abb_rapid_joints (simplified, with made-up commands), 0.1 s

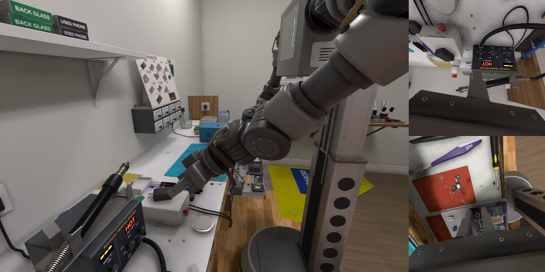R joints 4 36 -55 99 -52 -60 22, 231 -238 36, 0 0 -100, -100 7 0, 20. L joints 34 76 -86 110 13 -30 69, 474 461 259, 75 -6 -66, 19 97 13, 0. Torso joints 914. Base. Camera 329 843 528, 16 -94 -30, -99 -16 -3
T_ROB_R: MoveAbsJ [4.0,35.8,-55.2,98.8,-51.7,-60.2,21.6], v10, fine, tool0;
T_ROB_R: g_MoveTo 20.2;
T_ROB_L: MoveAbsJ [33.8,76.1,-86.5,110.3,12.9,-30.2,69.2], v10, fine, tool0;
T_ROB_L: g_MoveTo 0.0;
Set_torso [914.5];
Set_base [0.0,0.0,0.0];

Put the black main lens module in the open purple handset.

T_ROB_R: MoveAbsJ [3.9,35.8,-54.2,100.1,-54.5,-60.9,23.7], v60, fine, tool0;
T_ROB_L: g_MoveTo 0.3;
Set_base [0.1,0.0,0.0];
